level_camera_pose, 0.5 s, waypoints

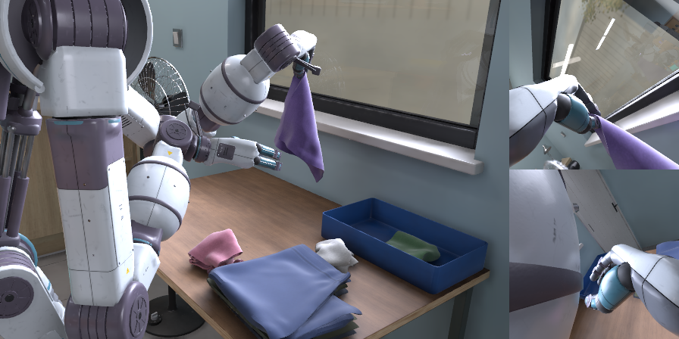R 38 359 1206, 59 36 72, 77 0 -63, 35, tips 21 30 154, 30 86 154, 6 86 155. L 133 153 1373, 7 67 74, -38 70 -60, 0, tips 21 -47 154, 30 -67 156, 6 -65 155. Base. Camera 619, 1 31 95, 100 -2 0
R510590551559536572577500437035t500500500i500500500m500500500 L533538593507567574462570440000t500500500i500500500m500500500 B500500500

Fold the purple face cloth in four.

Lt501484494i499512496m500504498
